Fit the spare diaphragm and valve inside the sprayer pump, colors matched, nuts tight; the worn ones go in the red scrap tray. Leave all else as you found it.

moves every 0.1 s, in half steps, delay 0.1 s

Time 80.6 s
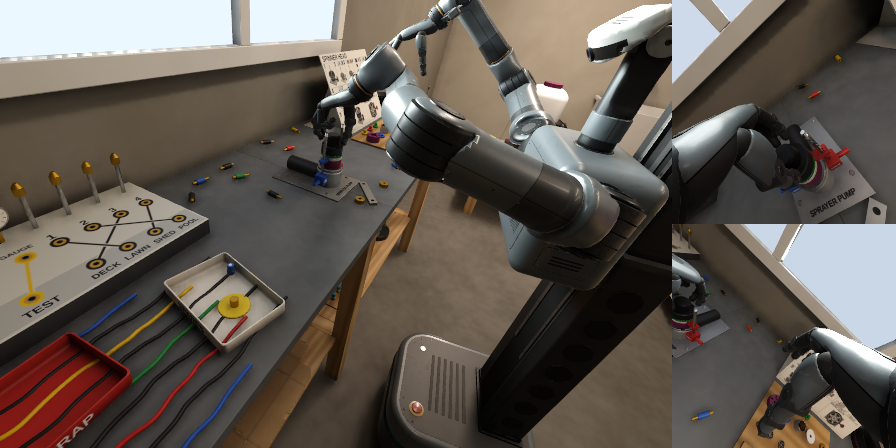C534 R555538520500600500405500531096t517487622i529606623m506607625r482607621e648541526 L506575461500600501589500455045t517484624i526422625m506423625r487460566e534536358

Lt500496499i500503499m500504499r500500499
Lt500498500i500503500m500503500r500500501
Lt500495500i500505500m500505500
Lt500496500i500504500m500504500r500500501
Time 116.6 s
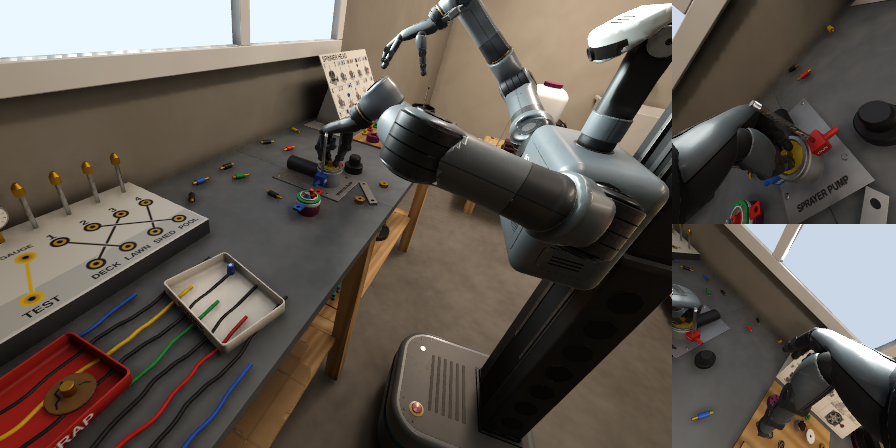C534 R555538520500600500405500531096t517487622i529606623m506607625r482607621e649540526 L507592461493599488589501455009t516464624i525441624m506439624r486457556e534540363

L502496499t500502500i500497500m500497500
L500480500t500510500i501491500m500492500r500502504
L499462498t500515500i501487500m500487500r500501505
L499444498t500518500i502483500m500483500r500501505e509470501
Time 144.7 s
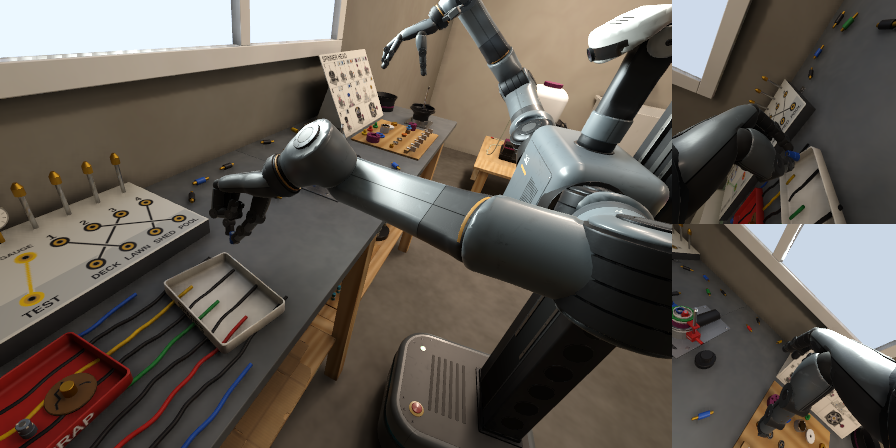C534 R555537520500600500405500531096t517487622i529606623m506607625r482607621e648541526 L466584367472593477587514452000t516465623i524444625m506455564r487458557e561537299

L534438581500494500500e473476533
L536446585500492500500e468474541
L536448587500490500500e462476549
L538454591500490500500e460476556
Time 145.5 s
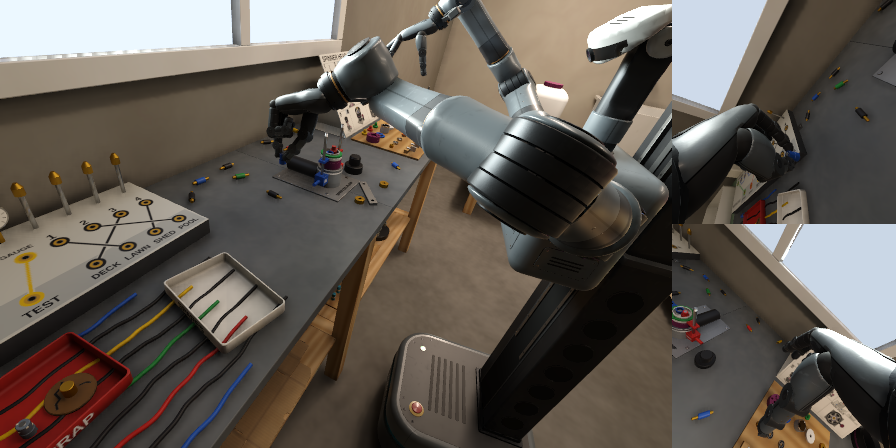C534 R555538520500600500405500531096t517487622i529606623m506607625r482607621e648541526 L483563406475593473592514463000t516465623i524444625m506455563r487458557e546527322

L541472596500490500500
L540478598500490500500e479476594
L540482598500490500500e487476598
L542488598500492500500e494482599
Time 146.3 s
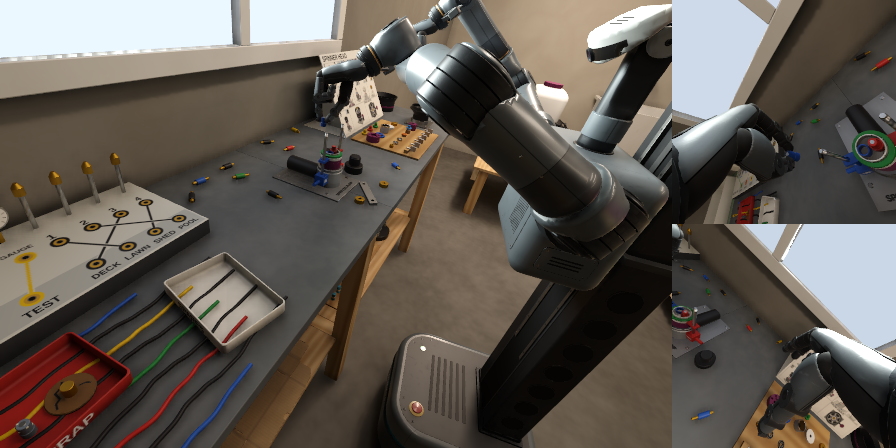C534 R555538520500600500405500531096t517487622i529606623m506607625r482607621e648541526 L501559448479593470596514477000t516465623i524444625m506455563r487458557e542521365

L527554565500496500500
L517566537
L508566516502498499500t504491498i499509497r500499499
L504554505
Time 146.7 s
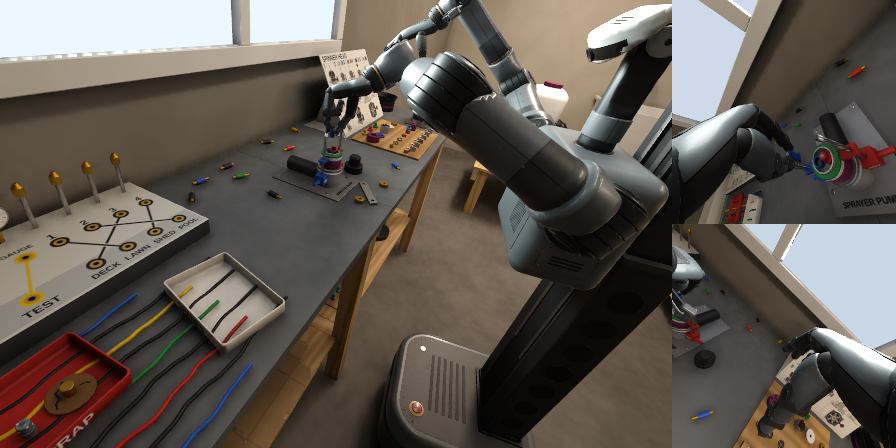C534 R555538520500600500405500531096t517487622i529606623m506607625r482607621e648541526 L505572458480593469597514480000t516466623i524444625m506455563r486458557e542526376

L500536500
L500518500e501500502
Le503496501
L502500499
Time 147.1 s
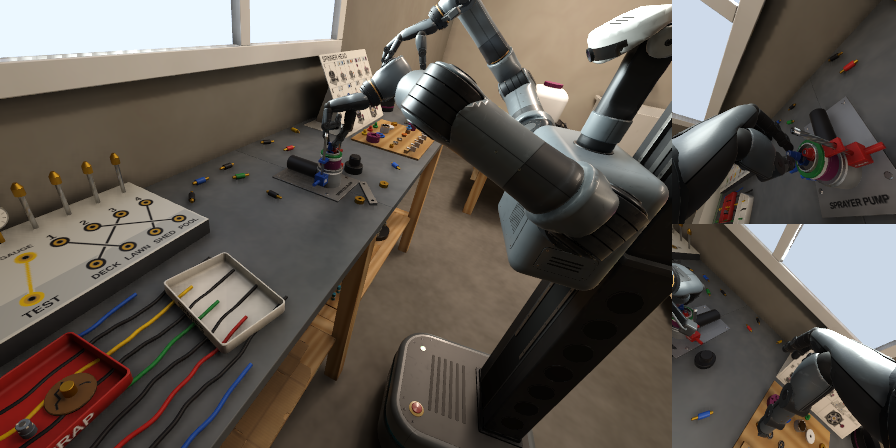C534 R555538520500600500405500531096t517487622i529606623m506607625r482607621e648541526 L505577458480593469597514480000t517465624i524443625m506455563r486457556e541528376

hold
hold
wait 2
L499500498
L499502496
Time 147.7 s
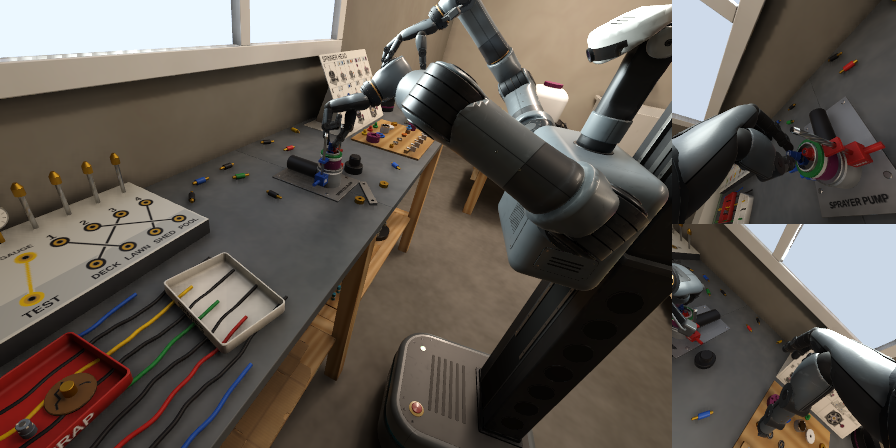C534 R555538520500600500405500531096t517487622i529606623m506607625r482607621e648541526 L505577458481593470597514480000t517465624i524443625m506455563r486457556e541528376

L499504496
L499504498
L500504500
L500506500
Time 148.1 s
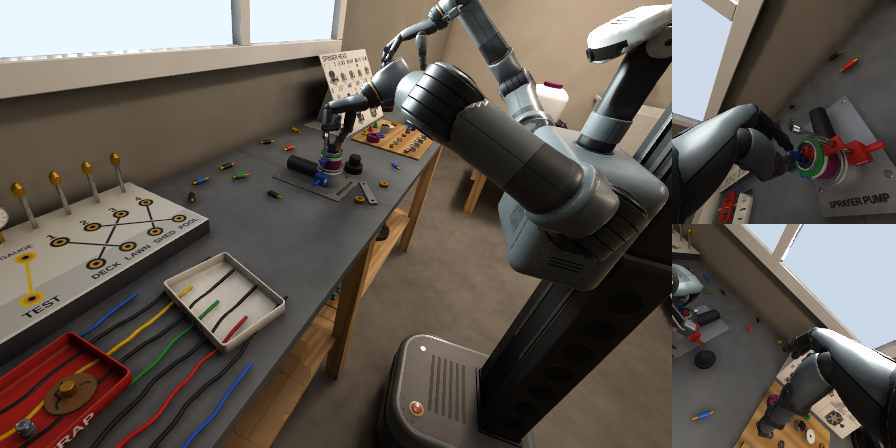C534 R555538520500600500405500531096t517487622i529606623m506607625r482607621e648541526 L505578458481593470597514480000t517465624i524443625m506455563r486457556e541528375

L500506500
L500506500
L500506500
L499506498
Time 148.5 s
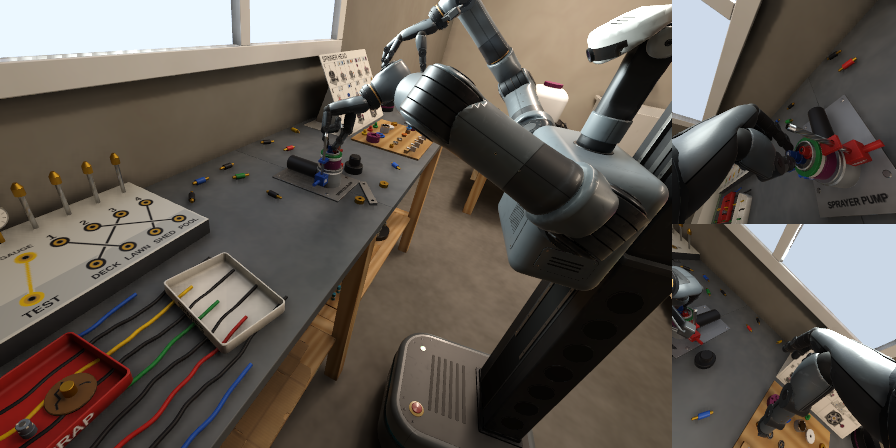C534 R555538520500600500405500531096t517487622i529606623m506607625r482607621e648541526 L505579458481593469597514480000t517465624i524443625m506455563r486457556e540529376

L499506498
L500506500
L502504499
L500502500
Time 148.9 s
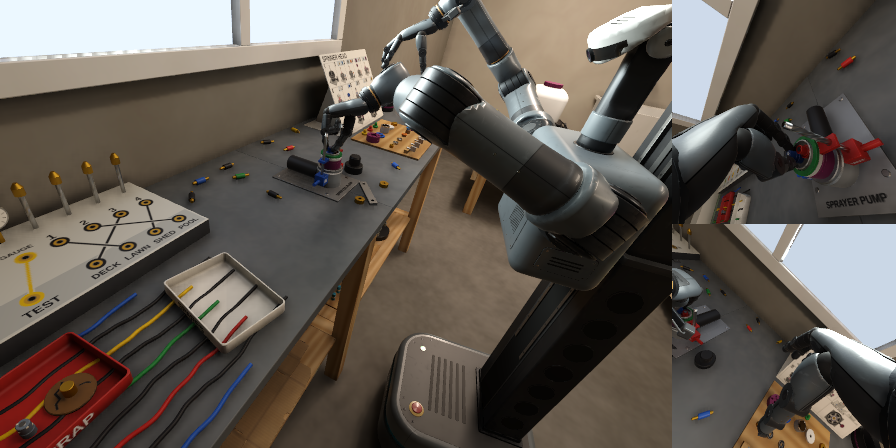C534 R555538520500600500405500531096t517487622i529606623m506607625r482607621e648541526 L505581458480593469597514480000t517465624i524443625m506455563r486457556e540529375

L500500500
hold
hold
Lt502490497
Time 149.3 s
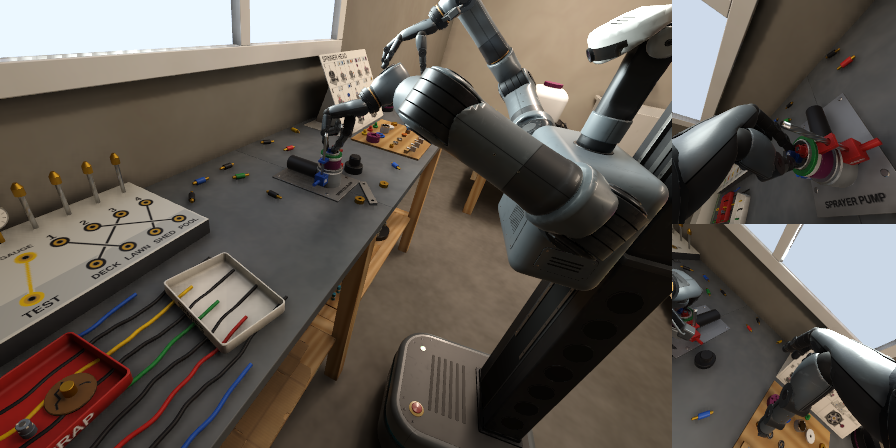C534 R555538520500600500405500531096t517487622i529606623m506607625r482607621e648541526 L505581458481593469597514480000t517465624i524443625m506455563r486457556e540529376

hold
hold
Lt501495499i499505498
L500498500t501500500i500501500
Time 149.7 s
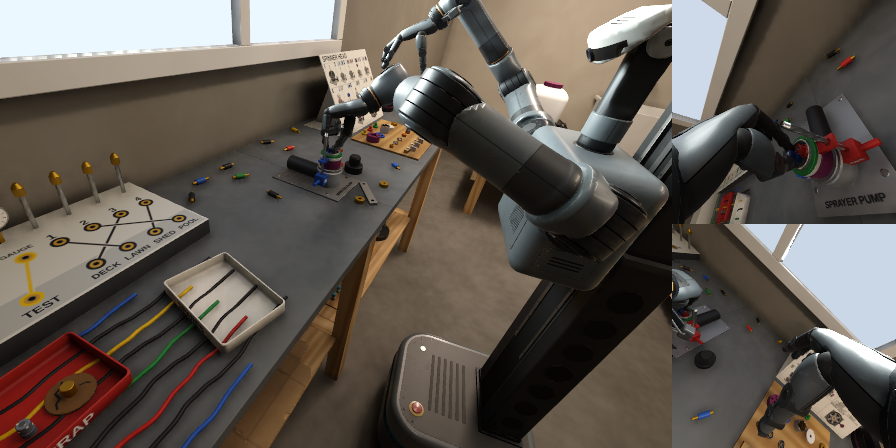C534 R555538520500600500405500531096t517487622i529606623m506607625r482607621e648541526 L505581458481593469597514480000t516465623i524443625m506455563r486457556e540529376

Lt501501500i500499500
Lt501502500i500498500
Lt500502500i500498500
L500498500t500503500i500497500
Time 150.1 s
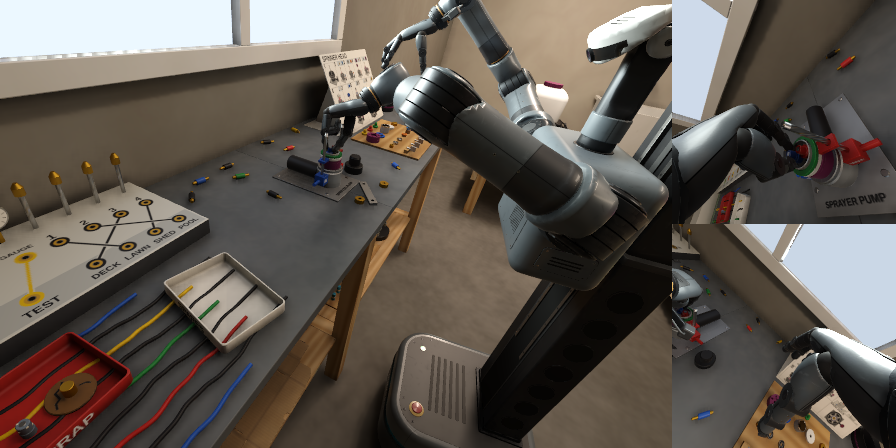C534 R555538520500600500405500531096t517487622i529606623m506607625r482607621e648541526 L505580458481593469597514480003t517467624i525441625m506455563r486457556e540529376

L500484500t500508500i501492500m500501504r500502504
L503470501t500513500i501487500m500500506r500503506
L510466511504502499500t500516500i502484500m500500506r500502507
L519470525507506496500t500518500i502483500m500500506r500501506
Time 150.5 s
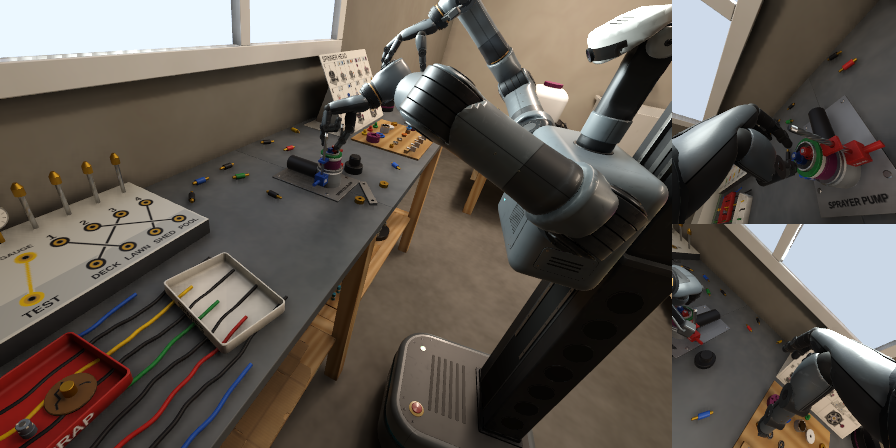C534 R555538520500600500405500531096t517487622i529606623m506607625r482607621e648541526 L505576458481593470597514480017t517477624i526431626m506456568r487459561e541528376

L533482546509510490500t500518500i502483500m500500505r500500505e508496518
L545496563514514487500t500513500i501487500m500501504e508500525
L549508570518518485500i501492499e503512522
L551520567521520482500m500500502e498520518
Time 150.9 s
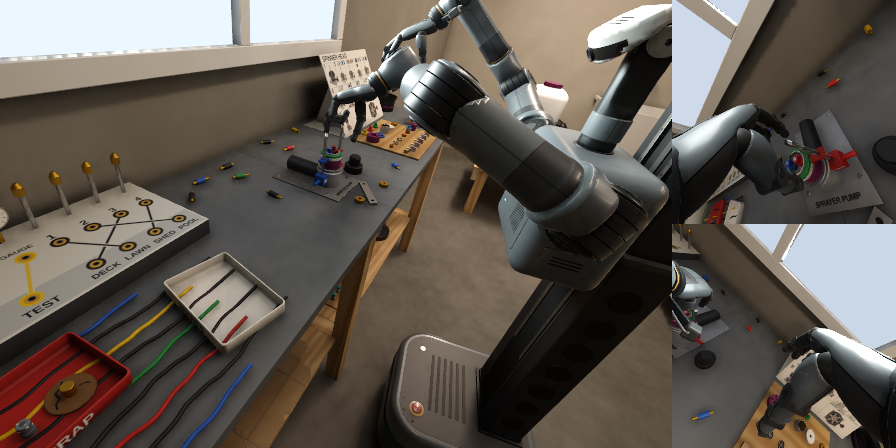C534 R555537520500600500405500531096t517487622i529606623m506607625r482607621e649540526 L513574470486597480596508472046t517496624i527412626m506456574r487460566e542528380

L547534564521520482500m500500501
L544542561519518483500
L533550548516516486500
L521552531512512492500
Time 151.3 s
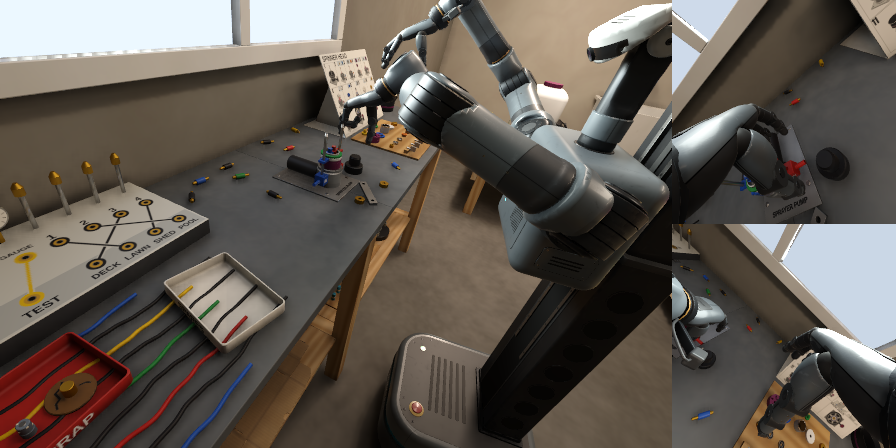C534 R555538520500600500405500531096t517487622i529606623m506607625r482607621e649540526 L524582484497600495591501459049t517498624i528410625m506456575r487460566e541535384

L511544513507506496500
L505532502
L501516497502500499500
hold
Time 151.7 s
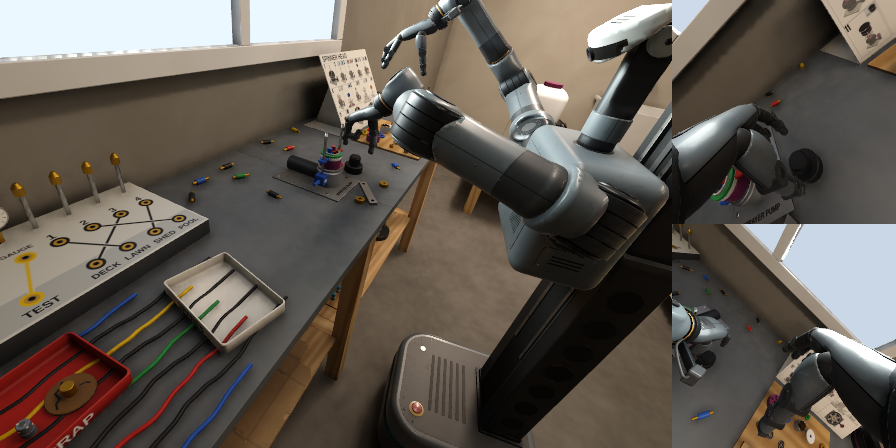C534 R555538520500600500405500531096t517487622i529606623m506607625r482607621e649540526 L526590487500600499590500456049t517498624i528410625m506456575r487460566e540539384

hold
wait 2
L497498499
hold
hold
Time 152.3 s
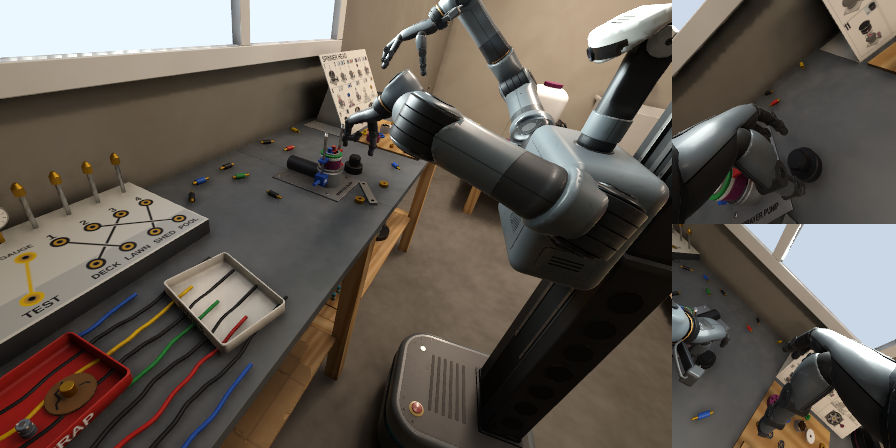C534 R555538520500600500405500531096t517487622i529606623m506607625r482607621e649540526 L526590487500600500590500456049t517498624i528410625m506456575r487460566e540539384

L500500500
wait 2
Lt500502500i500498501m500500504
Lt500506500i501492501m500495522
Lt500511499i501489500m500474542
Lt500512498i501488498m500451543
Lt500509498m500448526
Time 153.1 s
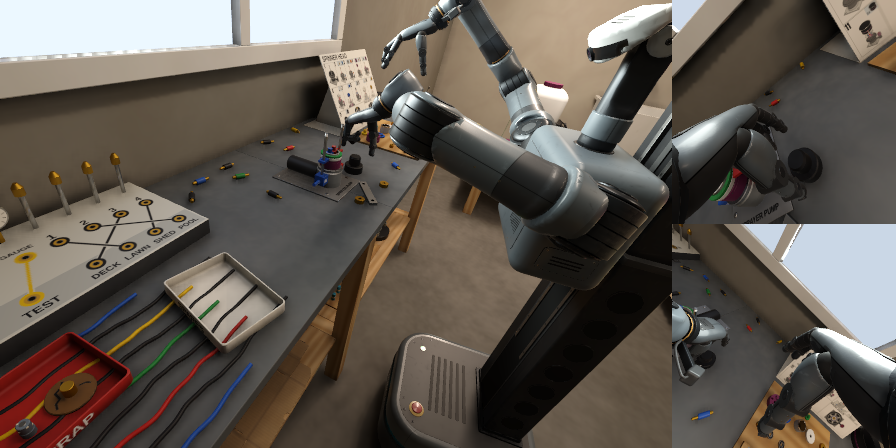C534 R555538520500600500405500531096t517487622i529606623m506607625r482607621e649540526 L526590487500600500590500456068t517506623i528399625m506444608r487460566e540539384

Lm500460508
Lm500479500
hold
Lm500497500
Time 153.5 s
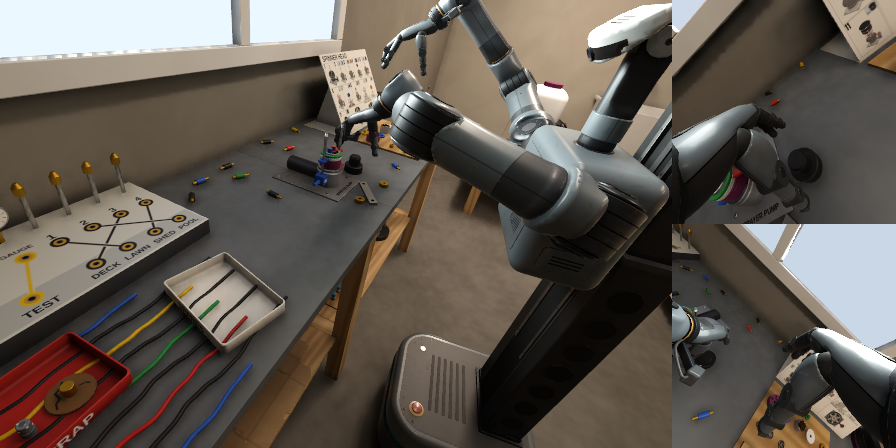C534 R555538520500600500405500531096t517487622i529606623m506607625r482607621e649540526 L526590487500600500590500456096t516512622i529394624m506395624r487460566e540539384

hold
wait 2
L501506502t500490502i500504501m500505500
L501514502t500484502i499510501m500510500e501502504
L499518503t500483501i499511501m500512500e501504502
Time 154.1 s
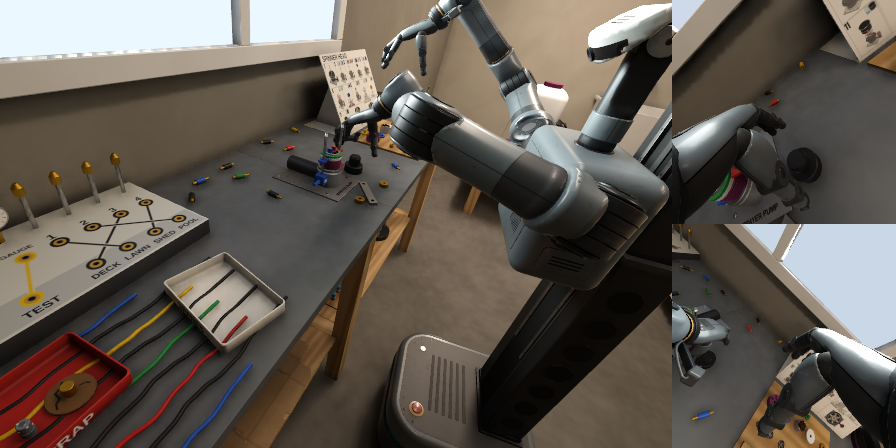C534 R555538520500600500405500531096t517487622i529606623m506607625r482607621e649541526 L526592487500600500590500456090t516504624i529399625m506398625r487460566e540540384

L499516503502502499500t500488500i499512500m500512500e499502498
L501516502t500490500i499511500m500512500e498506501
L500516500t500490500i499511500m500512500
L500516500t500489500i499511500m500512500
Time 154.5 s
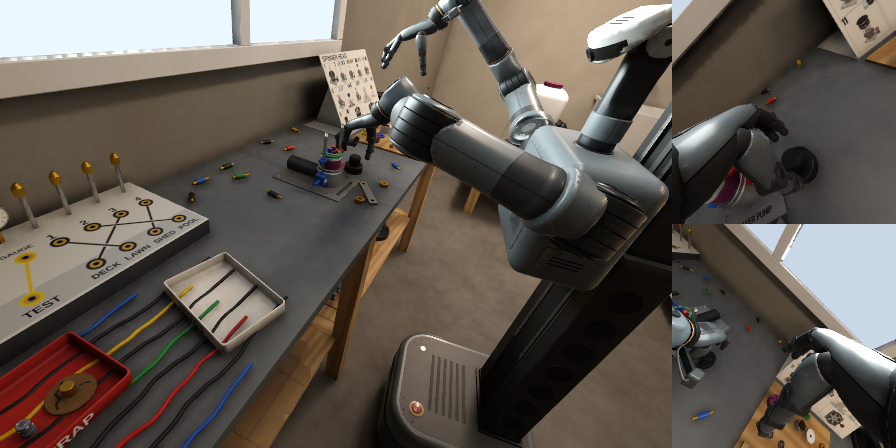C534 R555538520500600500405500531096t517487622i529606623m506607625r482607621e648541526 L525595488500600500589500455060t517489624i527414625m506413625r487460566e540541384

L502516499t500494500i499510500m500511500
L502516499i500504500m500505500
L500516500t500502500m500501500
Lt500497500i500502500m500501500r500500499
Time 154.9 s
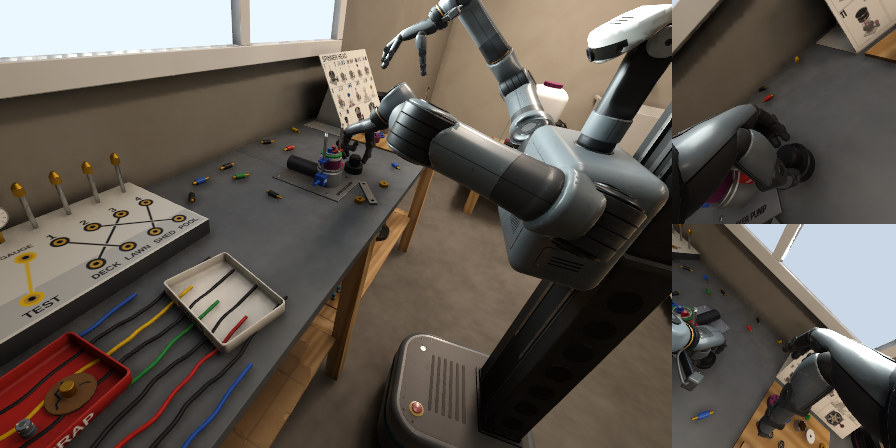C534 R555538520500600500405500531096t517487622i529606623m506607625r482607621e648541526 L525599488500600500589500455046t517484624i526422625m506422625r487460566e539543384

Lt500499500m500502500r500500501
L500500500t500498500r500501500
Lt501494499i500504499m500504499r500500499
Lt500497500i500503500m500503500r500500499
Lt500496500i500505500m500505500r500500501
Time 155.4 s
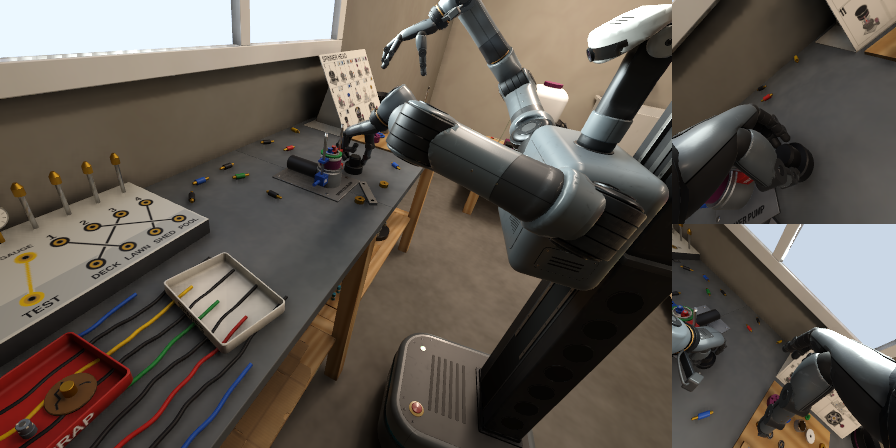C534 R555538520500600500405500531096t517487622i529606623m506607625r482607621e648541526 L525599488500600500589500455038t517480623i526426624m506425624r487460566e539543384

Lt500497500i500504500r500500501
Lt500496500i500505500m500505500
Lt500496500i500505500m500505500
Lt500501500i500501500m500502500
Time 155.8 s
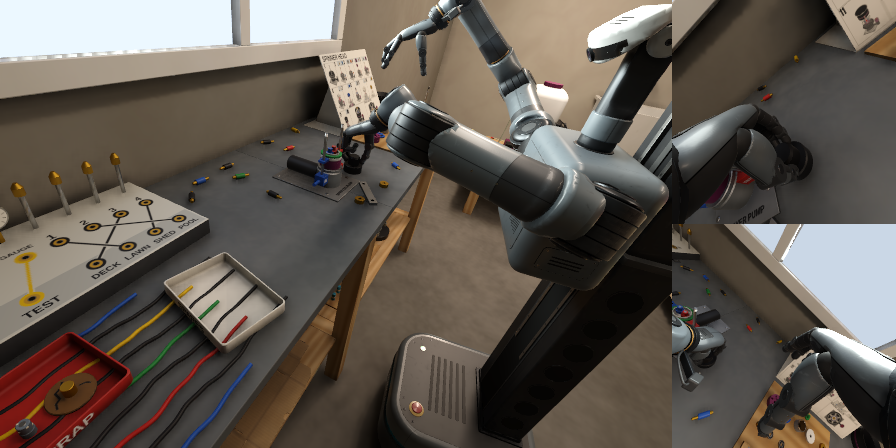C534 R555538520500600500405500531096t517487622i529606623m506607625r482607621e648541526 L525599488500600500589500455031t517477624i526430625m506430625r487460567e539543384

Lt500495499i500502499r500500499
Lt501488497i500504498m500504498r500500497
Lt501483496i499507498m500506497
Lr500500497
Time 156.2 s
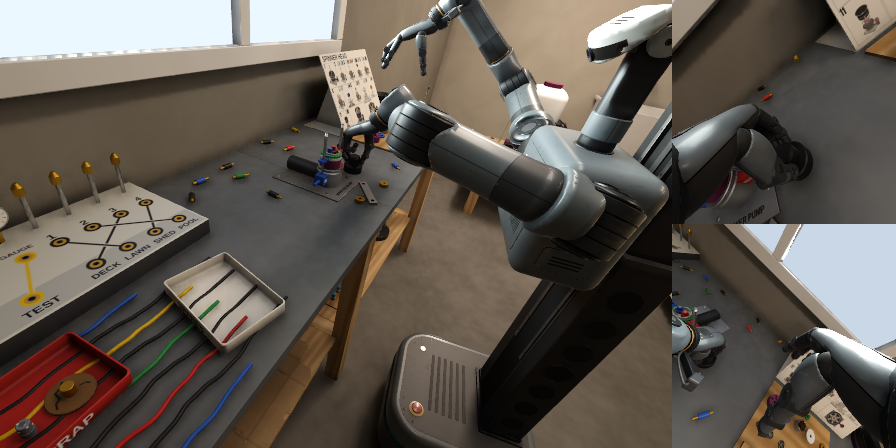C534 R555538520500600500405500531096t517487622i529606623m506607625r482607621e648541526 L525599488500600500589500455029t517476623i526431624m506431624r487460564e539543384

Li499508499m500507498r500500497
Lr500500497
Lr500500497
L500496500t502485497r500500497
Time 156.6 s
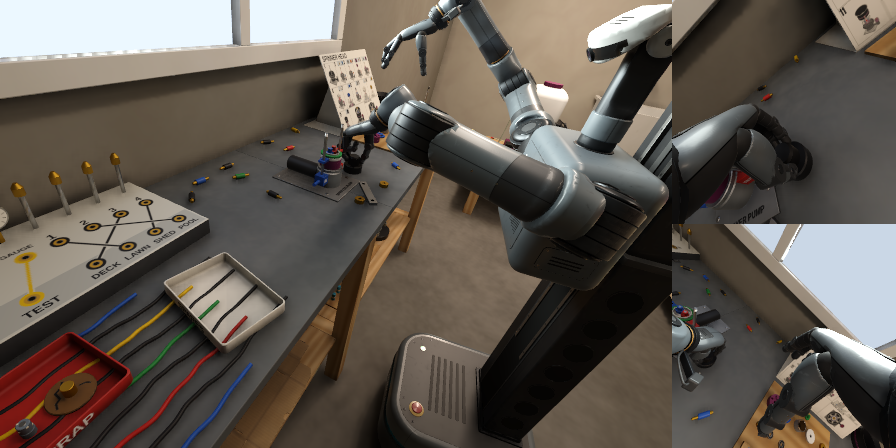C534 R555538520500600500405500531096t517487622i529606623m506607625r482607621e648541526 L525599488500600500589500455029t516476623i525431625m506431624r487460561e539543384

L500482500
L500464500r500499498
L499440498
L497420497e509462495
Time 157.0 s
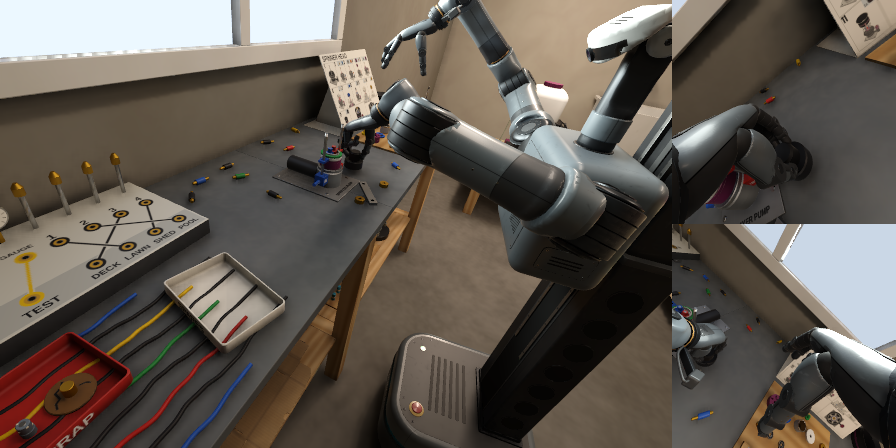C534 R555538520500600500405500531096t517487622i529606623m506607625r482607621e648541526 L525592488500600500589500455028t517476623i526431625m506431624r487459558e540540384

L493408492r500499499e510456492
L491402486e509458489
L487402479e507462485
L478406472e505464479
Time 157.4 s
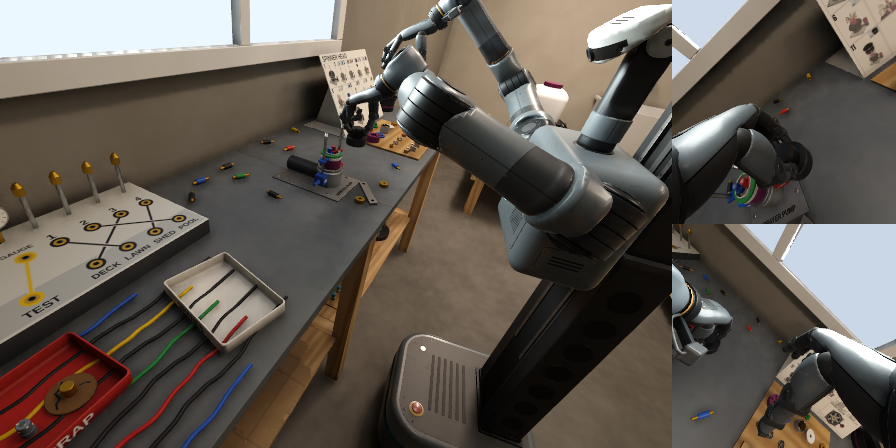C534 R555538520500600500405500531096t517487622i529606623m506607625r482607621e648541526 L523571485500600501589500455028t517476623i526431625m506431624r487458557e542531381

L472412463e503468472
L465420453e498472465
L456440441e493482454
L452460434e488490447
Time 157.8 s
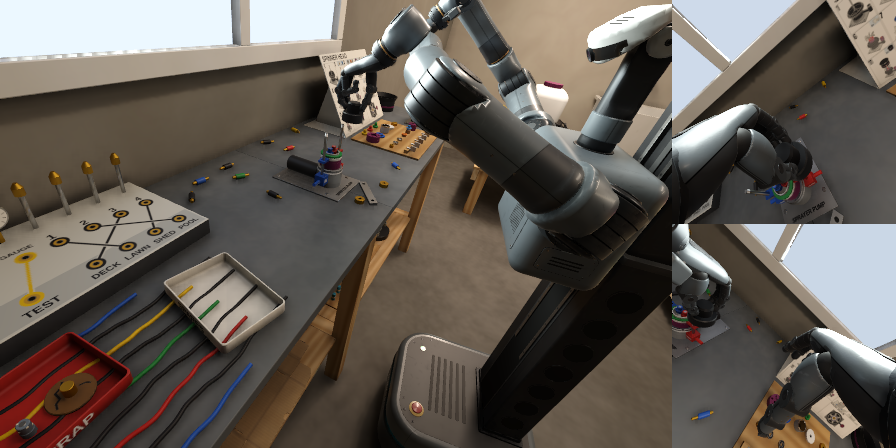C534 R555538520500600500405500531096t517487622i529606623m506607625r482607621e648541526 L516554475500600501589500455028t517476623i526431625m506431624r487458557e541525373

L454488435
L459512442
L469536458
L480550473
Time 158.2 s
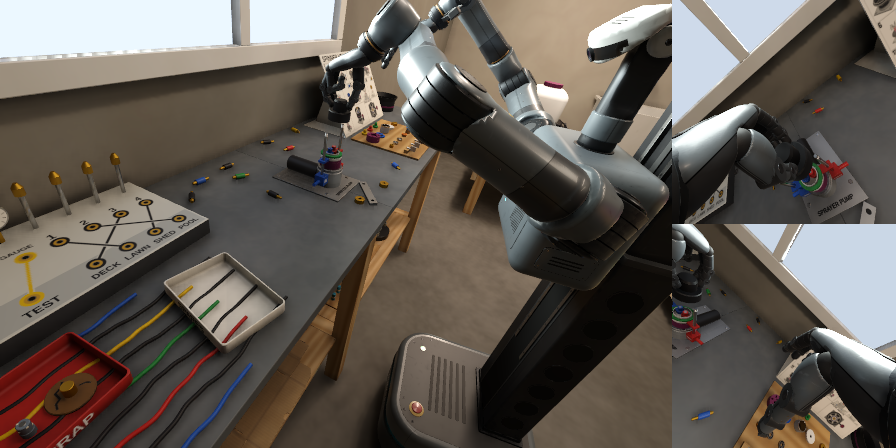C534 R555537520500600500405500531096t517487622i529606623m506607625r482607621e649541526 L507556462500600501589500455028t517476623i526431625m506431624r487458557e538528361

L492558488
L499558496
L502548499e495512498
L503532501
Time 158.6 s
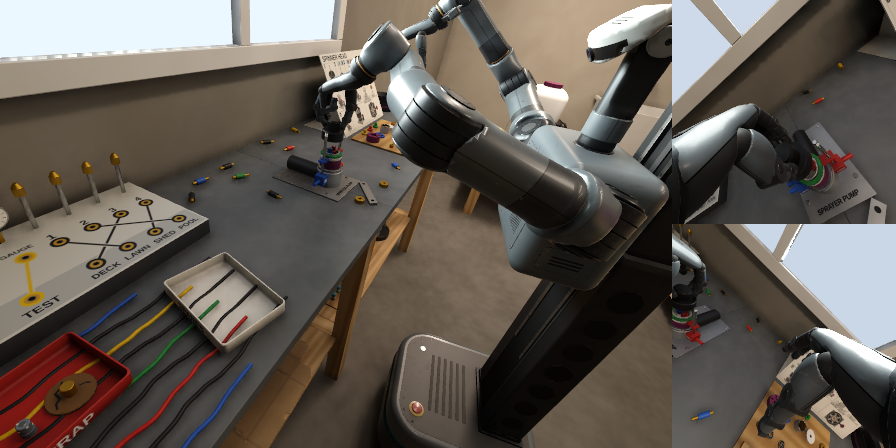C534 R555538520500600500405500531096t517487622i529606623m506607625r482607621e649541526 L506568461500600500589500455028t517476623i526431625m506431624r487458557e536533358

L503514501
hold
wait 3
L502502499
L504506499
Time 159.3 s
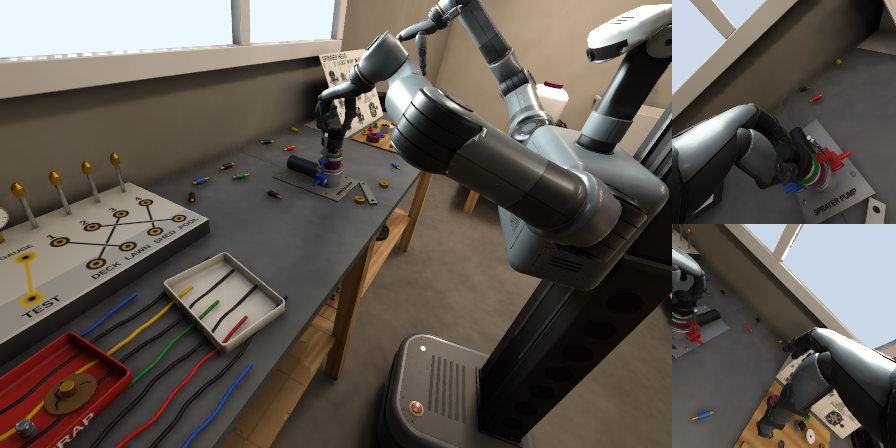C534 R555538520500600500405500531096t517487622i529606623m506607625r482607621e648541526 L506570461500600501589500455028t517476623i526431625m506431624r487458557e535533358

L501512497
L502516499
L500516500
L500514500
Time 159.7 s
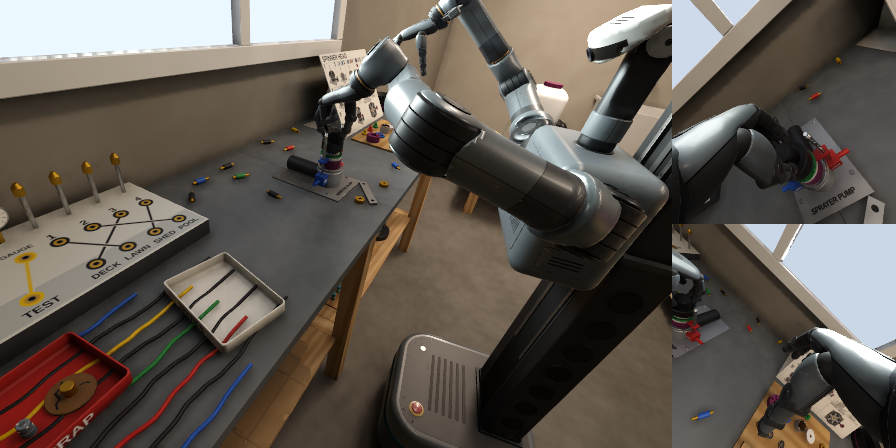C534 R555538520500600500405500531096t517487622i529606623m506607625r482607621e648541526 L507573461500600501589500455028t517476623i526431625m506431624r487458557e535534358

L500510500
L502508499
hold
L499502498
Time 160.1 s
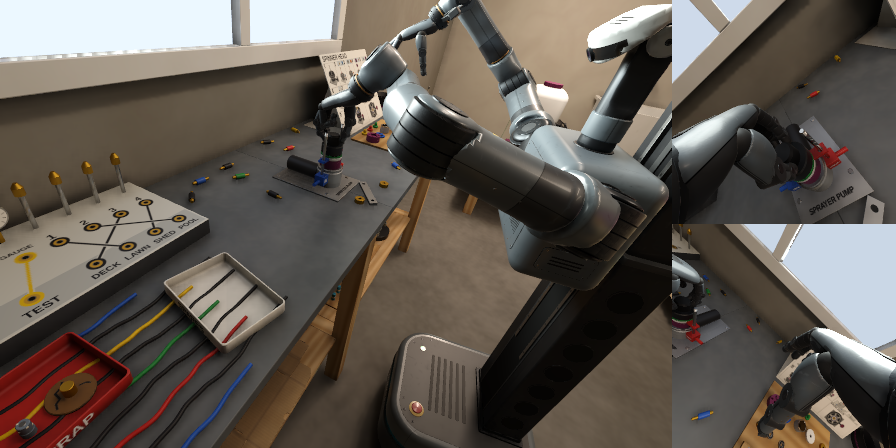C534 R555538520500600500405500531096t517487622i529606623m506607625r482607621e648541526 L507575461500600501589500455028t517476623i526431625m506431624r487458557e535535358

hold
hold
L500500500
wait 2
Lt503485497r500499499
hold
L502502499
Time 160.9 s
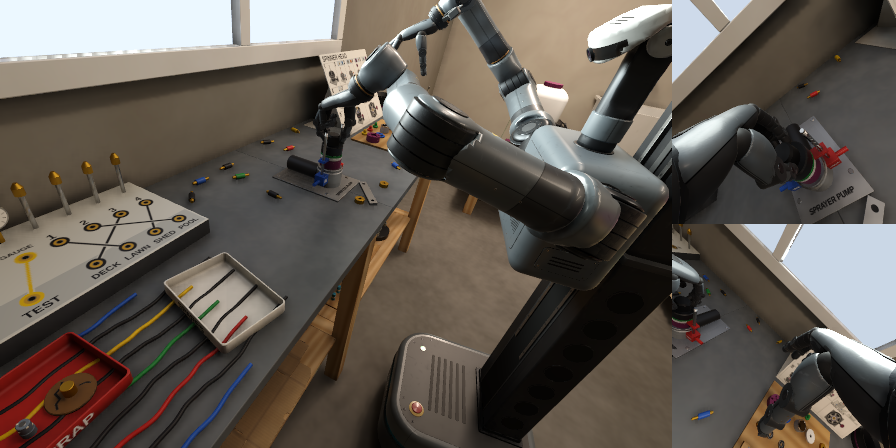C534 R555538520500600500405500531096t517487622i529606623m506607625r482607621e648541526 L507575461500600501589500455028t517476624i526431625m506431624r486457557e535535357

hold
L500502500
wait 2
Lt501489497i500506498m500505498
L500500500t500496499i500502499m500502499
Lt500501500i500499500m500499500
Lt500501500i500499500
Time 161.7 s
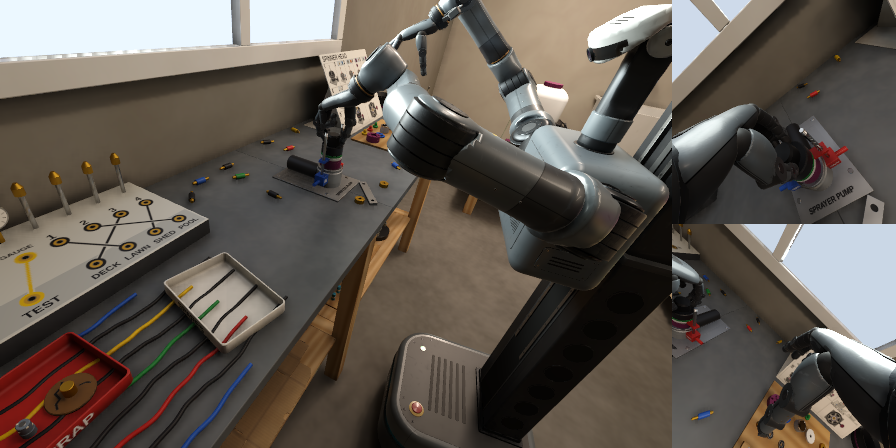C534 R555538520500600500405500531096t517487622i529606623m506607625r482607621e648541526 L507575461500600500589500455030t518477624i526430624m506430624r486457556e535535357

Lt500502500i500498500m500498500
L500496500t500502500i500497500m500497500
L500480500t500505500i501494500m500494500r500501502
L502462499500498500500t500510500i501490500m500489500r500501505
L512450498500494500500t500513500i501488500m500487500r500501505
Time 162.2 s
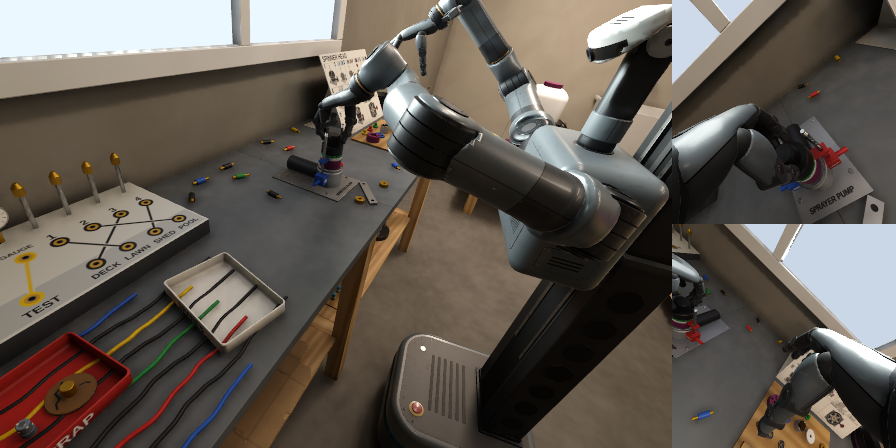C534 R555538520500600500405500531096t517487622i529606623m506607625r482607621e648541526 L507572461500600500589500455039t517481624i526425625m506425624r487458557e535534358

L527446493498488501500m500491500r500501505
L548454486499478503500r500501505e516462505
L567470481499470503500r500501504e516462505
L573494479499466503500r500501503e513472508
